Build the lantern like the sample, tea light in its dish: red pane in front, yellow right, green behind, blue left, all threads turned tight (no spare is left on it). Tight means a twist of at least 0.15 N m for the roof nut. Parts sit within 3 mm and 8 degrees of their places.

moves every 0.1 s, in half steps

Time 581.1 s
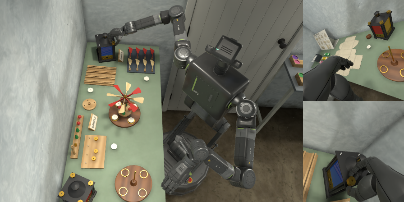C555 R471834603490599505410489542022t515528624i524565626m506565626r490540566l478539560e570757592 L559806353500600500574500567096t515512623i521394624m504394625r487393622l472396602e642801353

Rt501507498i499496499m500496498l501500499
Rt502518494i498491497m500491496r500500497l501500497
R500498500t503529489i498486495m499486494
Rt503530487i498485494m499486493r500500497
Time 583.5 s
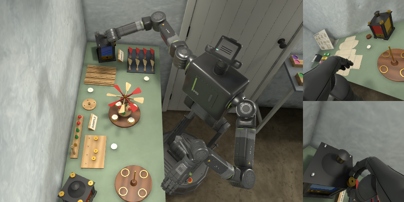C555 R470834603500599512499488599027t514525624i524567625m506568625r491541557l478541552e546767587 L559806352500600500574500567096t515512623i521394624m504394625r487393622l472396602e642801353

R504498500500394500500t501500500r499499508l501498508e612482531
R504498500500392500500t501504500i500496500m500496500r499500508
R504498500498394501500
R503498501498402501500i500496500m500496500
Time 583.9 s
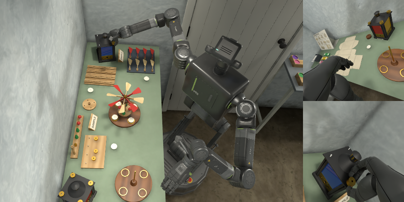C555 R471834603493599509432489572022t515528624i524564625m506565625r490540566l479539559e566763592 L559806352500600500574500567096t515512623i521394624m504394625r487393622l472396602e642801353

R503498501498410501500t500503500i500497500m500496500e536458500
R500498500499454503500i499500500
R499498498499520503500t500499501i499499500m501500500
R497498495498570501500t501511497i499492498m500495498r500500498l500501499
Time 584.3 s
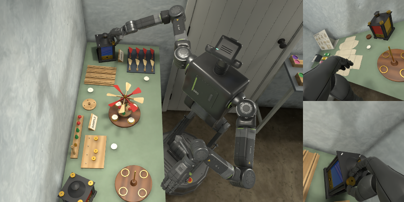C555 R471834603490599505413489547019t514530624i524565626m506563625r490541566l479539560e571759592 L559806353500600500574500567096t515512623i521394624m504394625r487393622l472396602e642801353

R496498496500596500500t503522492i498487496m499489495r500500497l500500497
R496498497500606500500t504527489i498485495m499485493
R496496496502612499500t504524490i498488495m499488494r500500497l501500497
R495496498502612499500t504523491i498487495m500488495r500500497l501501497e388524473
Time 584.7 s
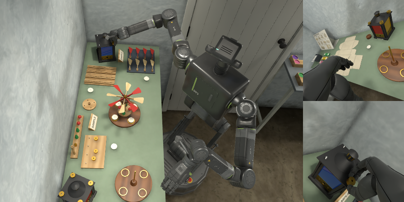C555 R471834603496599510463489592016t514532623i524563625m506562624r490540563l479539557e557765590 L559806352500600500574500567096t515512623i521394624m504394625r487393622l472396602e642801353

R495496498502610499500t504522492i498488496m500489496
R495496498500610500500m500490497r500500497l500500498
R495496498502612499500t504522493i499490497m500491496l500500498
R495496498502606499500t502511497i499495499m500495498r500500499l500500499
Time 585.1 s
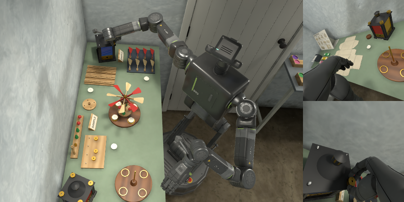C555 R471834603504599510535489593016t514531624i524562625m506561625r490540560l479540554e536769582 L559806352500600500574500567096t515512623i521394624m504394625r487393622l472396602e642800353

R496496500502600499500t501500500i500500499m500500499r500500501l500500501
R497498499500576500500t500499500i500501500
R499496498500514500500t501499500i500502500m500500499
R503496496500452500500t501498500i500502500m500500499r500500501
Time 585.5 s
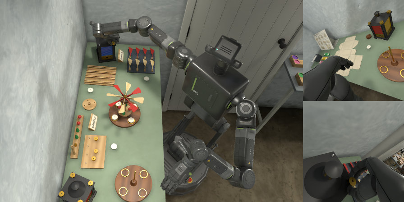C555 R470834603509599508573488568020t513529624i524564625m506565625r490540561l479540555e523769574 L559807352500600500574500567096t515512623i521394624m504394625r487393622l472396602e642800353

R504498496500412500500t501497500i500503500m500501499e584506556
R507498496500400500500t500496500
R504498496500394500500m500502500
R504496496501392502500m500501500
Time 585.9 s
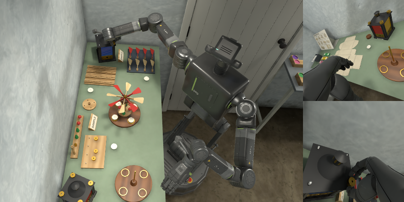C555 R470834603503599511525488596025t514527624i524566625m506566624r490540561l479540555e541769585 L559806352500600500574500567096t515512623i521394624m504394625r487393622l472396602e642801353

R503498496501392502500m500502500r500500502l500500502e614484539
R504498498500394500500t501501501i500499500m500500501r500500505l500500505
R504498500500394500500t501504501i500496500m500497501
R504496500498394501500e594478513
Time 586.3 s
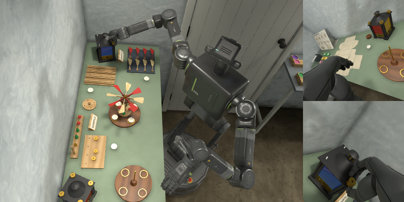C555 R471834603494599510444488582025t514526624i524566625m506566625r490540565l479539559e562765591 L559806352500600500574500567096t515512623i521394624m504394625r487393622l472396602e642801353

R504500500498402501500t501505500i500496500m500496500
R503500501498412501500t501507498i499497499m500497498
R499500498498460501500t502518494i498491497m499492496r500500497l500500498
R496498497498524501500t502526490i498486495m499488494l501500497
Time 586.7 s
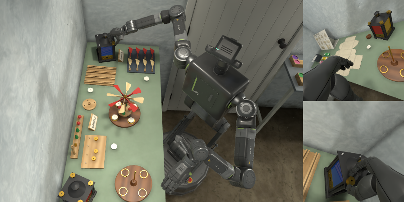C555 R471834603490599505409489541017t516531624i524564625m506563624r490540566l478539559e571758592 L559806353500600500574500567096t515512623i521394624m504394625r487393622l472396602e642801353

R496498496498572501500t501520493i498487496m500491496r500500497
R496496496501596502500t503523491i498486495m500489496r500500497l501501497e450544498
R496496496501608502500t504524491r500500497
R496498496500610500500t504523491i498488496m499490496r500500497l500500498
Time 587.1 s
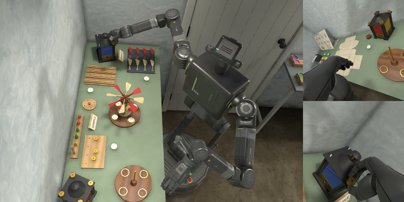C555 R471834603493599509446489584016t513532624i524563625m506562624r490540561l479540555e562766592 L559806352500600500574500567096t515512623i521394624m504394625r487393622l472396602e642800353

R495498498502610499500t504521492i498489496m500491496r500500497l500500498
R495498498502610499500t504519493i498490497m500492497l500500498
R495498498502612499500t504518494i499491497m500493497r500501497l500501498
R495498498499610498500t505517494m499494497l500501498
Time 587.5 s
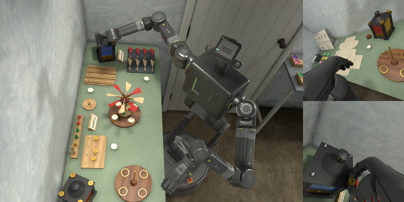C555 R471834603501599511517489598016t512531624i523562625m506562624r490540558l479540553e541768585 L559806352500600500574500567096t515512623i521394624m504394625r487393622l472396602e642800353

R496498497499606498500t503509498i499496499m500497499r500500499l500500499
R497496499502600499500t501500500i499500500m500499500r500499501l500499501
R497496499502578499500t500499500i499501500m501500500
R499496498500516500500t501499500i500502500m500501500
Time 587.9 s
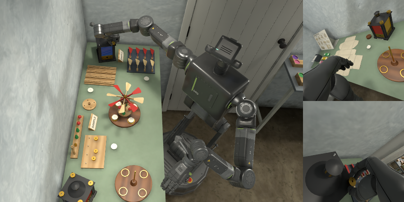C555 R470834603509599508573488567019t511530624i523563625m506564625r491540558l478540553e523769574 L559806352500600500574500567096t515512623i521394624m504394625r487393622l472396602e642800353

R503498496500450500500t502498500i500502500m500501500r500500501
R504498496500412500500t501497500i500503500m500501499
R507498496500398500500t500497500m500502499
R504498496500394500500t500497500i500501500
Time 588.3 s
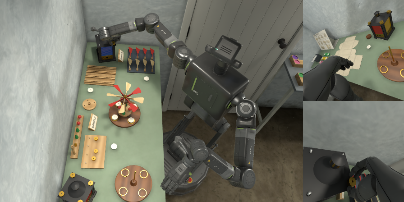C555 R470834603504599511533488594024t513527624i523566625m506566624r491540559l478540553e535768582 L559806352500600500574500567096t515512623i521394624m504394625r487393622l472396602e642800353

R504496496500392500500r500500501l500500501e606490547
R504496496500392500500t501499500i500501500r500500502l500500502
R505498497498394501500t502500501m500501501r500500503l501499504
R504500500498394501500r499501503l501499504
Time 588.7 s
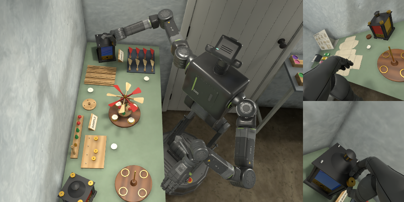C555 R471834603496599511461488591027t513526624i523567625m506567624r491540561l478540555e557765591 L559806352500600500574500567096t515512623i521394624m504394625r487393622l472396602e643800353

R503500501498394501500i500499501m500500501r499500505l500499504
R504500500498398501500t501505500i500496500m500495500l500500503
R502500499498410501500t501506500i500495500r500500503
R499496503499440503500t500503500i500498500m500498500
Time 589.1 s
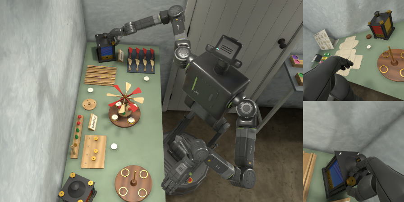C555 R471834603491599505411489544022t515529625i523566626m506565625r490540566l479539560e570757592 L559806353500600500574500567096t515512623i521394624m504394625r487393622l472396602e642800353

Rt501506498i500495499m500498499r500501500l500500499
Rt501515495i499491497m500495497r500500497l500500497
Rt502522492i499489496m500491496l501500497
Rt502517494i499492497m500494497r500500497
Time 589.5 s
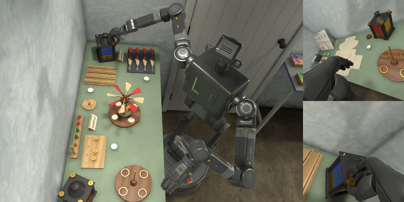C555 R471834603489599504407489534017t515531624i524563625m506562624r490540564l479539557e569754591 L559806352500600500574500567096t515512623i521394624m504394625r487393622l472396602e642800353

R501498497500512500500t502518494i499491497m500494498r500500497l501501497
R500498496500540500500t502519493m499493497
R497498495500570500500t502517494m499494497r500500497
R496496496502592499500r500500497l500500498
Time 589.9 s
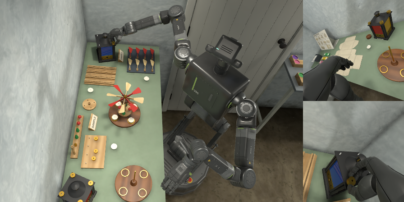C555 R471834603490599506418489556016t514532623i525563625m506562624r490540561l479540555e569760592 L559806352500600500574500567096t515512623i521394624m504394625r487393622l472396602e642800353

R496496496502604499500t504519494i497489497m500493498l500500498
R496496496502608499500t505522492i497488496m500492497r500501497l500501498e405532485
R496496496502608499500t506525490i497487495m500491496l500501498
R496496497502608499500t508524491i498489496m500492496
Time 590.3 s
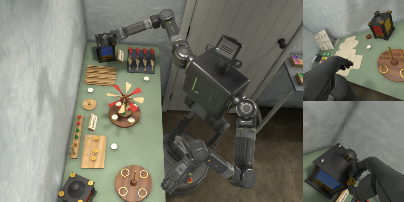C555 R471834603497599511475489596015t511532623i524562625m506562624r490541557l479541552e553766590 L559806352500600500574500567096t515512623i521394624m504394625r487393622l472396602e642800354

R496496497502608499500t509522492i498490497m500493497r500501499l500501499
R496496497499608498500t510521492i498491497
R496496497499606498500t507514496i499494498m500495498
R497496499499600498500t502503499i500498499m500498499
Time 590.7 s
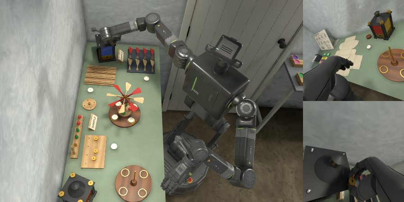C555 R470834603505599510547489588015t510532623i524562625m506563624r490542557l478542551e532768580 L559806352500600500574500567096t515512623i521394624m504394625r487393622l472396602e643800354

R497496499501590497500t501499500i500501500m500500499r500499500l500499500
R498496496500534500500t503498500i500502500m500500499e464508473
R500498496500466500500t503498500i500503500m500501499
R505498497498418501500t501498500i500502500m500500499
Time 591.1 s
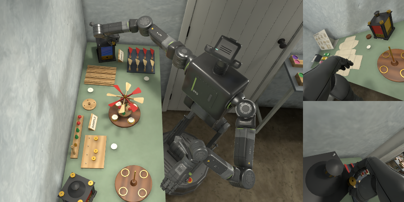C555 R470834603508599509567488573020t511530623i524564625m506566624r490541557l478541551e525769576 L559807352500600500574500567096t515512623i521394624m504394625r487393622l472396602e642801353

R505496497500400500500t500497500i500502500m500501500
R505498497500394500500
R504498496500392500500t501498500r500500501l501500501e607490549
R504498498500394500500t502498501i500501500m500501501r500500504
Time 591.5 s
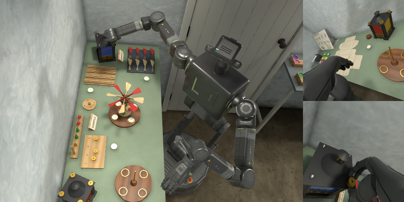C555 R470834603501599512503488599024t511527623i524566625m506566624r490541557l478541551e544767587 L559806352500600500574500567096t515512623i521394624m504394625r487393622l472396602e642801353

R504498498500392500500t503499501m500501501r500499504l501499505
R504498500498392501500t503499501i500502501m500501501r500500506l500499504
R504498500498394501500
R504500500498400501500t502505500i500496500m500496500r499500505l500499504e573478508
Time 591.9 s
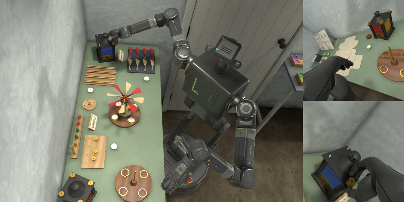C555 R471834603493599509434489575028t514525624i524568626m506568625r491540563l478540556e565763592 L559806352500600500574500567096t515512623i521394624m504394625r487393622l472396602e642801353

R502500499498406501500i500494500m500495500
R500498500499430503500m500495500r500500502
R498496501499464503500t500501500i499499500m500499500
Rt501512497i498494498m500495498r500501498l500500499
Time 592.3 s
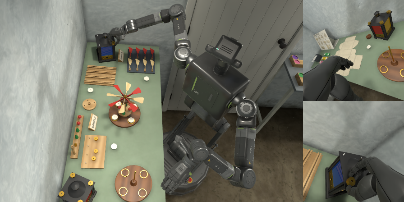C555 R471834603489599504407488534020t515529624i524564626m506563625r490540566l479539559e570756592 L559806353500600500574500567096t515512623i521394624m504394625r487393622l472396602e642800353

Rt502524491i498489495m499490495r500500497l501500497
Rt502522492i499490496m499491496r500500497
R499496498500502500500t502519493i499491497m499493497r500500497l501501497
R499496498500516500500t503521492i498489496m500492496r500500497
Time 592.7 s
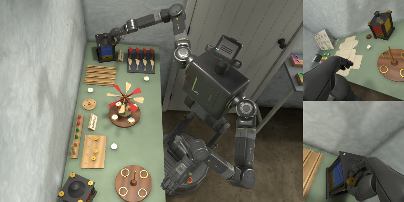C555 R471834603489599504407489534016t515532623i524563625m506562624r490540563l479539556e570755592 L559806353500600500574500567096t515512623i521394624m504394625r487393622l472396602e642800353

R498496496500532500500t503524490i498488496m500490495r500500497l500501498
R498496496500548500500t504527488i498486495m500488494r500500497l500500498
R498496496502556499500t505529488i498485495l500500498
R498496496503560501500t507528488m499487494r500501497l500501498
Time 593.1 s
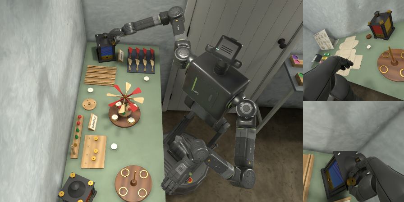C555 R471834603491599506420489559015t510532623i524562624m507563624r490540559l479540553e569761592 L559806352500600500574500567096t515512623i521394624m504394625r487393622l472396602e642800353

R499496498503560501500t510528488i497487495l500501498
R499496498500548500500t512529488i497489496m499485494
R499496498500534500500t513529488m500486494r499501499l500501499
R500496500500524500500e483510497
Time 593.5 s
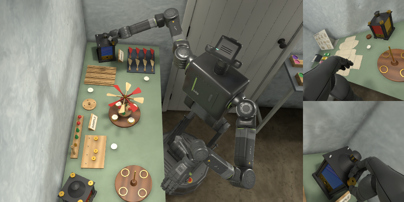C555 R471834603493599509444488582014t509533623i524560624m506563625r490541557l478541551e562764592 L559806352500600500574500567096t515512623i521394624m504394625r487393622l472396602e642800353

R501496502502522499500
R503496501502522499500t513528488m499485493r500501499
R503496501500520500500
R503496501500514500500t514529488i497489496r500501499
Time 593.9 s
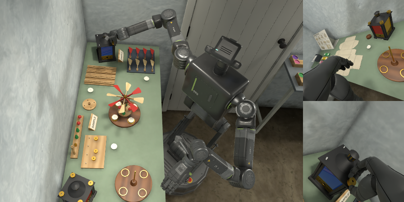C555 R470834603494599511456488589014t509533623i524560624m506563625r490542556l478542551e559765591 L559806352500600500574500567096t515512623i521394624m504394625r487393622l472396602e642801353

R503496501
hold
Rt514528487
hold
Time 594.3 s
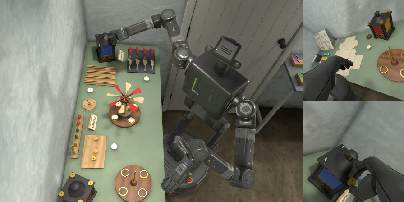C555 R470834603494599511458488590014t511533623i524560624m505564625r490543556l478542551e558765591 L559806352500600500574500567096t515512623i521394624m504394625r487393622l472396602e642801353

R503496501500510500500
R500496500500528500500
R498498501499544498500t508528488i497486495
R498498501499552498500
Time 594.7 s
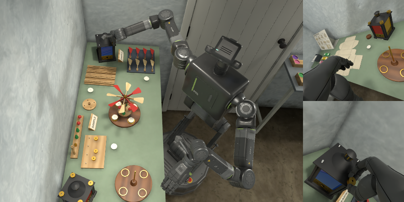C555 R470834603496599511473488596014t515533623i524561625m505563625r490543556l478542551e553766590 L559806352500600500574500567096t515512623i521394624m504394625r487393622l472396602e642801353

R500496500502544499500
R503496501502526499500
Rt512528488i497489496
hold
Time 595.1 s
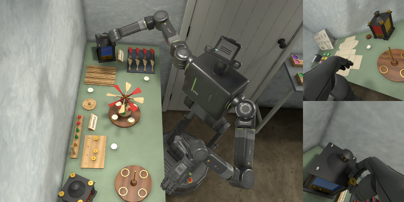C555 R470834603499599512492488599014t512533623i524560625m505564625r490543556l478542551e548767588 L559806352500600500574500567096t515512623i521394624m504394625r487393622l472396602e642801353

hold
R502496499500500500500t513526489i497490496
hold
hold
hold
